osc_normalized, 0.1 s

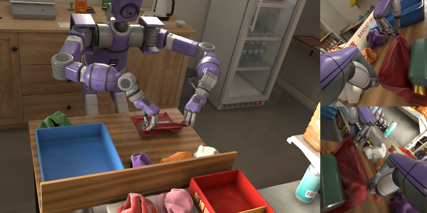R 618 7 97, 9 9 -99, 70 70 13, 0, tips 14 37 125, 20 49 125, 4 48 126, -12 47 122. L 628 183 98, 8 -10 -99, -64 76 -13, 0, tips 14 -39 125, 19 -50 125, 5 -48 126, -12 -46 122. Base. Camera 1686 -533 927, -75 40 -52, 38 91 16

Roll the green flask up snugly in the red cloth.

[-0.049, -0.002, 0.015, 0.015, -0.014, -0.001, 1.00, 0.000, 0.000, 0.000, 0.000, 0.000, 0.000, 0.000, 0.000, 0.000, 0.000, 0.000, 0.000, -0.046, -0.001, 0.016, -0.013, -0.012, 0.000, 1.00, 0.000, 0.000, 0.000, 0.000, 0.000, 0.000, 0.000, 0.000, 0.000, 0.000, 0.000, 0.000, 0.000, 0.000, 0.000]
